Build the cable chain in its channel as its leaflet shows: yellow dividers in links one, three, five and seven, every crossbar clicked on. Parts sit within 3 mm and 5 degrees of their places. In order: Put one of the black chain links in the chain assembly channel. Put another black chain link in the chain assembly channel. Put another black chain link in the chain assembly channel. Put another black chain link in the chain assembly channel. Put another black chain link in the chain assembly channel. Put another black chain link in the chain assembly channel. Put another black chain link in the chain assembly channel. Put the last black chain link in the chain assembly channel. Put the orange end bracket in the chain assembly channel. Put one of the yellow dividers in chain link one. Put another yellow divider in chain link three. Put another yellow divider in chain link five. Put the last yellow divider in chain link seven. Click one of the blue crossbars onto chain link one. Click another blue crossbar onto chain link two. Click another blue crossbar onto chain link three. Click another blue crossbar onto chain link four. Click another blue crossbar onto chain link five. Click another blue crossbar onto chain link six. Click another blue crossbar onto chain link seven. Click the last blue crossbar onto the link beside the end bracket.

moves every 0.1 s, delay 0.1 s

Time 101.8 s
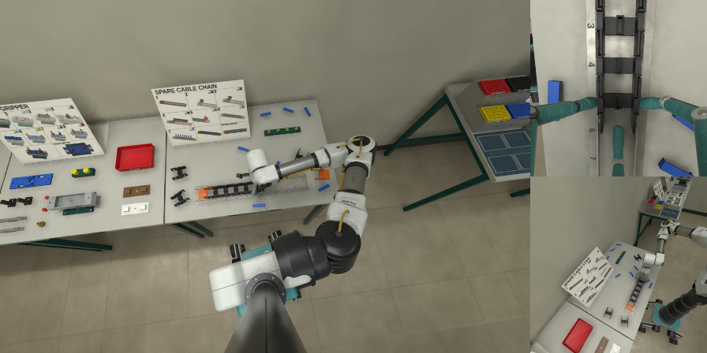C569 R492768338500600501535499594053t500460699i533520700m483510696e583684341

Rt500497500i504501500m484509503
Rt500502500m491505501
hold
Rm498501500
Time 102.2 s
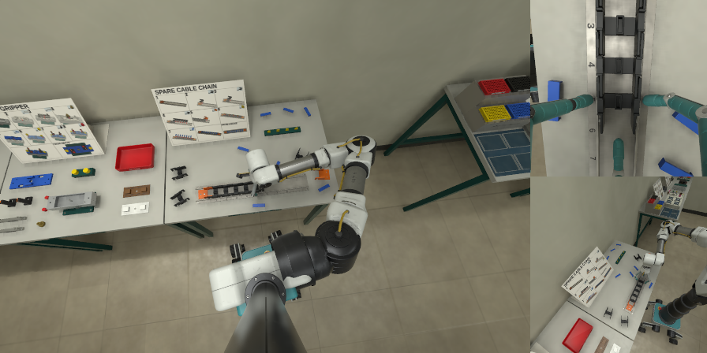C569 R492768338500600501535499594074t500456699i538522700m464521699e583684341

hold
hold
R499493499
R499482499
R506471505500496500500
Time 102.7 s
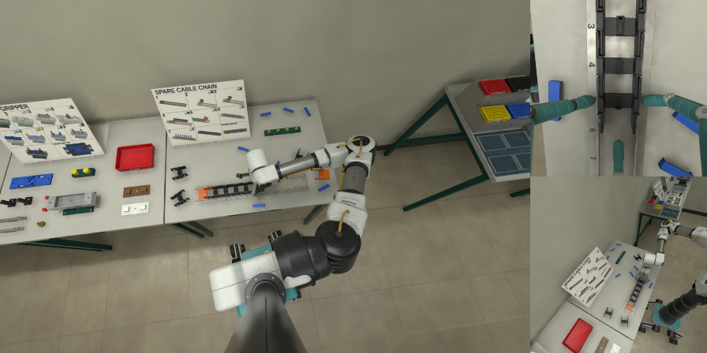C569 R492767338500600501535499594074t500456699i538522700m463521699e583684341

R518464515500489500500e522470498
R534467527500481500500
R548476539500475500500
R557486546499472499500
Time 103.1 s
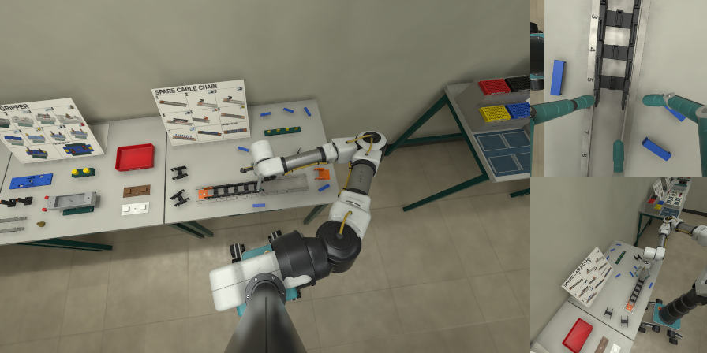C569 R501757345499600501520499598074t500456699i538522700m463521699e592675339

R562493550499471499500
R563496552500471499500
R564498552500471500500
R563498552500471500500e531483476
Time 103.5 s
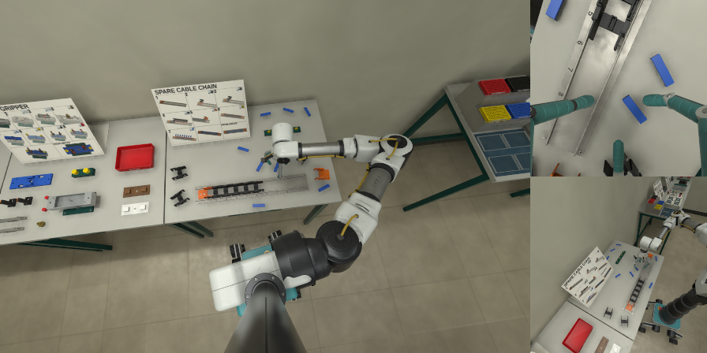C569 R520756362500600500489500599074t500456699i538522700m463521699e605668331

R563499551500471499500e526484479
R559502549501473499500
R554506543501475499500
R543511534501479500500
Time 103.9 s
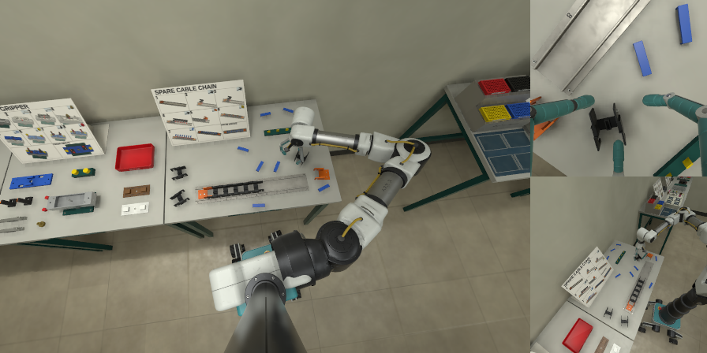C569 R538756378500600500460500592074t500456699i538522700m463521699e611664325

R530516524500483499500
R518516514500488499500
hold
hold
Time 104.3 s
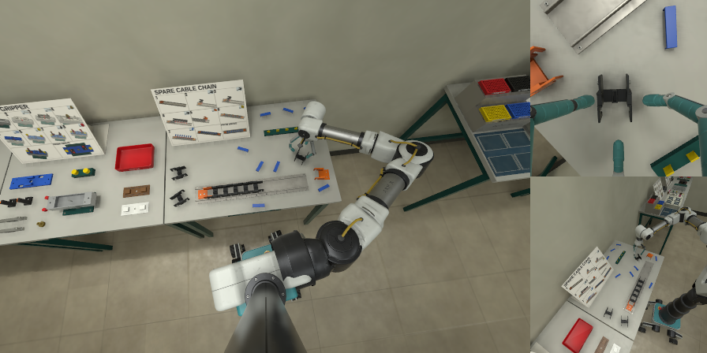C569 R546761384500600499446501584074t500456699i538522700m463521699e612665324

R500500499501499500500
hold
hold
hold
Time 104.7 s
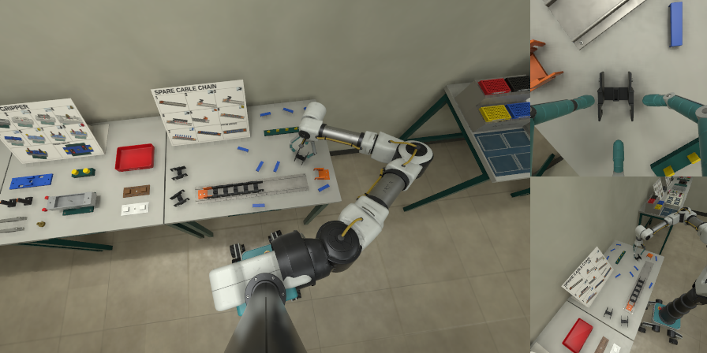C569 R547762384500600500445500584074t500456699i538522700m463521699e612666324

R501499497
R503500495
R503504495
R502508496
R500512498
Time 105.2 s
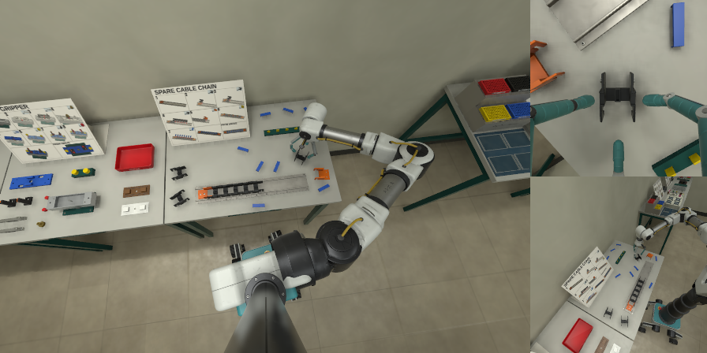C569 R547763384500600500445500584074t500456699i538522700m463521699e613666323

R499515499
R499514499
R499512499t500503500i497499500m502499500
R499508499t500504500i495497499m504498500
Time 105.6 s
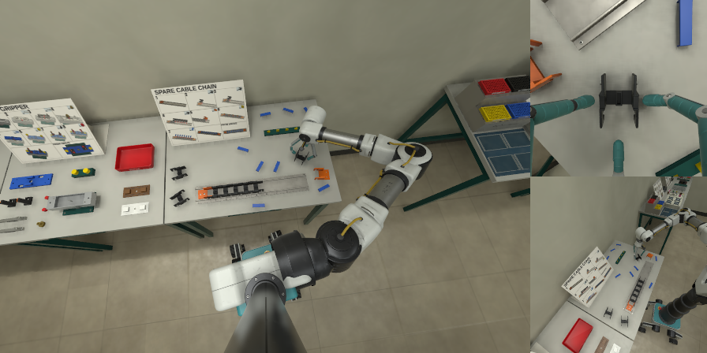C569 R548767383500600500446500584074t500457699i538522700m463521699e612668324

Rt500508499i490494498m510494499
Rt500502500i498499500m502499500
Rm500500501
Rm503498501
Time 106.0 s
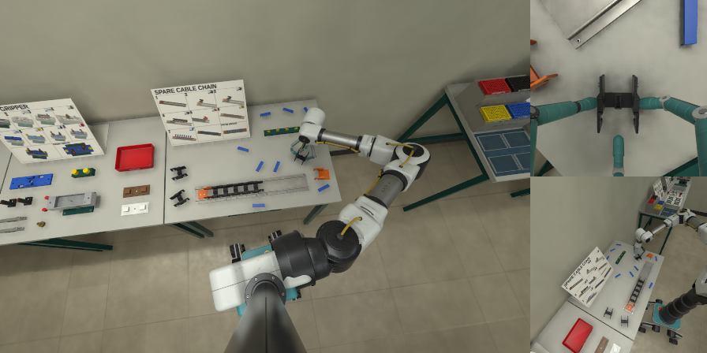C569 R547769384500600500446500584063t500461699i533519699m468518699e612668324

Rt500504499i495497499m506497499
Rt500509499i489494498m510494498
Rt500513498i485491497m513493497
Ri488490497
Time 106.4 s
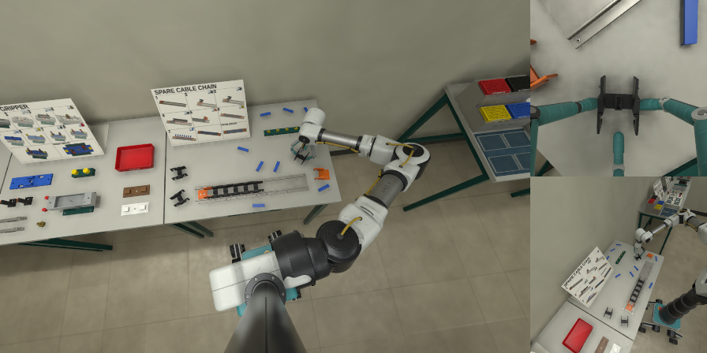C569 R547769384500600500446500584050t500465699i528521699m479512698e612668324

Rt500512498i488486497m507496498
Rt500512498i489484497
hold
hold
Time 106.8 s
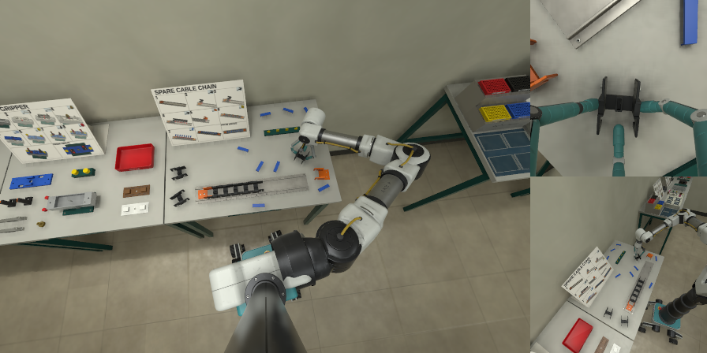C569 R547769384500600500446500584044t500466699i527521699m486508696e612668324

hold
Ri490483496
R499496498
R499488498
R498476497500497500500
R490464491500484500500
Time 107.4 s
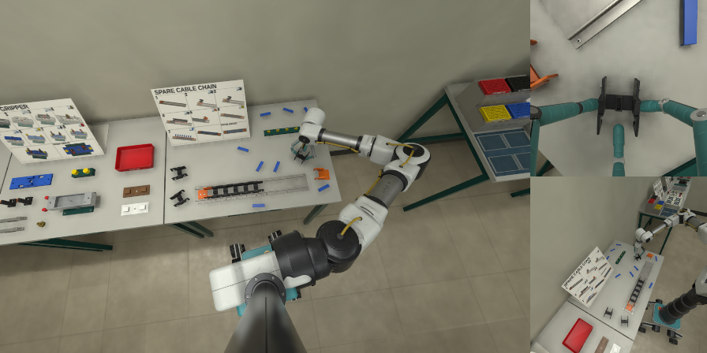C569 R547768383500600500445500584044t500465699i528520699m486508696e612667323

R479457482500468500500i490483497e503486499
R464464469500451500500e499488503
R451475458500440499500e493492509
R442488449500433499500e487498514
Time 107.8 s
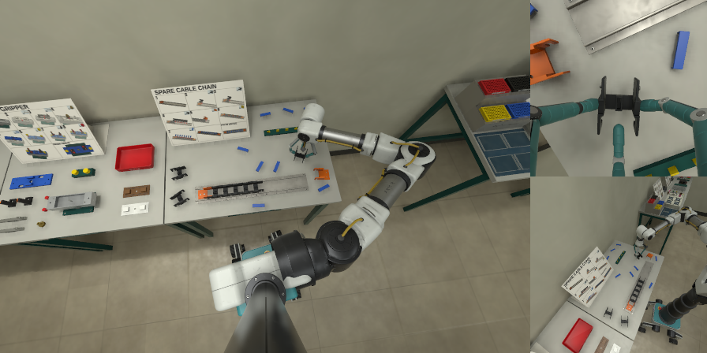C569 R540756378500600501420499560044t500465699i529520700m486508696e612664324

R439494446500430499500
R437497445499429500500
R437498445499429500500
R438499445499430500500e465506527
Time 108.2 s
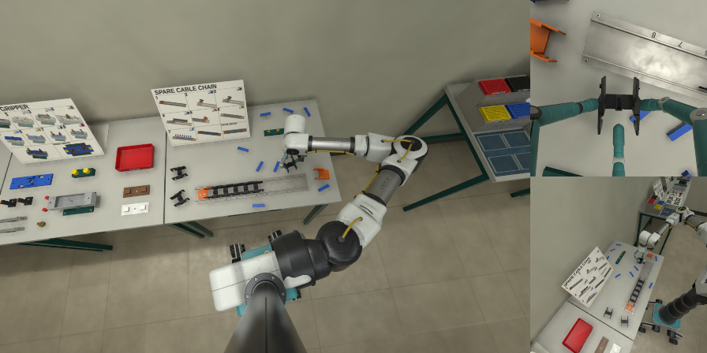C569 R522754362500600501401500489044t500465699i529520700m486508696e604665331

R439500446499431500500e462506528
R444503451499437500500i489483496e460505527
R452506457500444500500
R464511468500456500500
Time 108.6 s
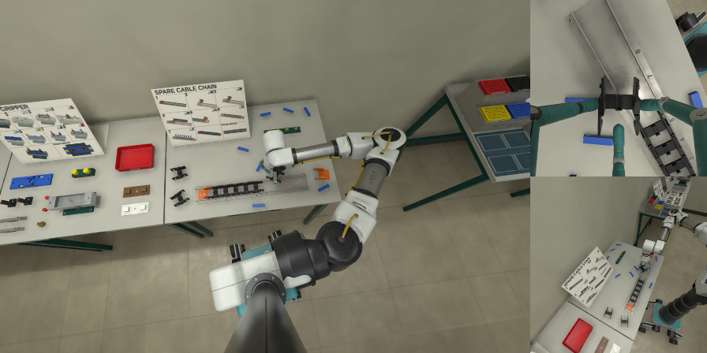C569 R504755346500600500433500425044t500465699i529519700m486508696e591667340

R476515478500468501500
R487512488499481501500
hold
R498502497
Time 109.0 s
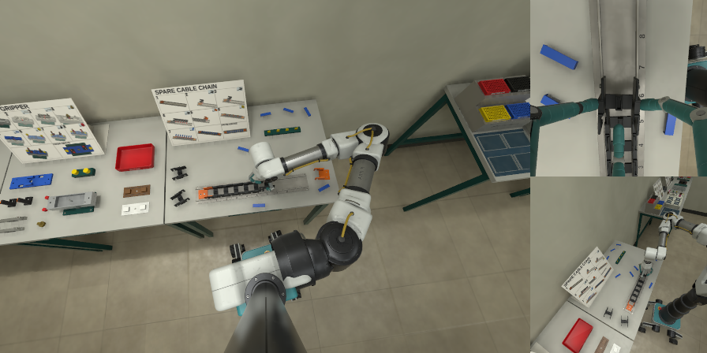C569 R497759339500600500463500407044t500465699i529519700m486508696e586670343

hold
R499499498501500500500
hold
hold
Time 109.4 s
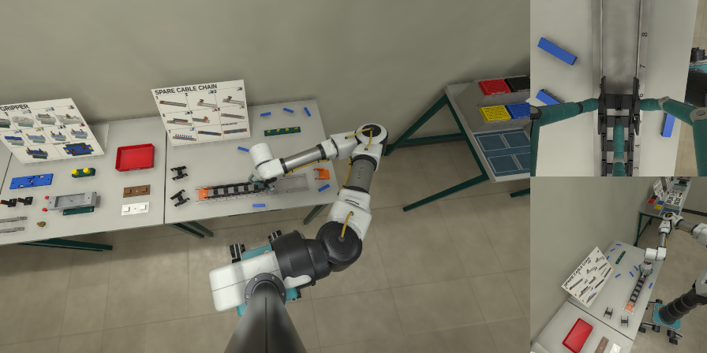C569 R496760339500600500464500407044t500465699i529519700m486508696e586670343

R499499499
hold
R499501499499500499500
R500503500
R500507500
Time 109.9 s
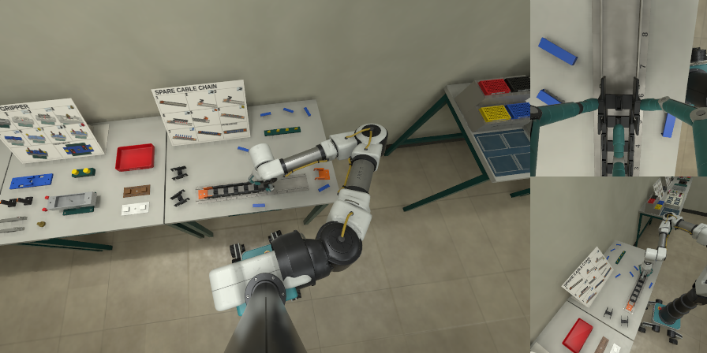C569 R496760339500600500464500407044t500465699i529519700m486508696e585670343

R500511499
R499513498
R499515498
R499514499
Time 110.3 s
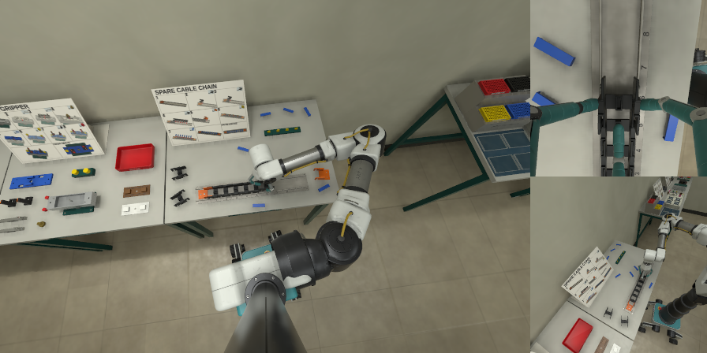C569 R496764339501600499464499407044t500465699i529519700m486508696e585672343

R499513499
R499510499
R499507499
hold
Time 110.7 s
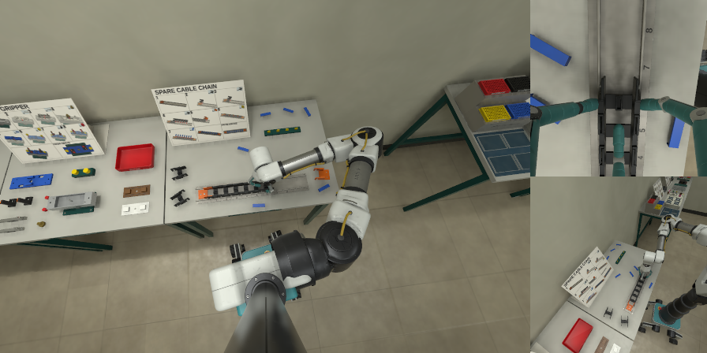C569 R496768339501600499464499407044t500465699i529519700m486508696e584675343

R499501499
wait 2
Rt500506499i494491498
Rt500501500i499500500
Rt500499500i501500500m499501500
Rt500498500i501500500m498501500
Rt500498500i502500500m497502500
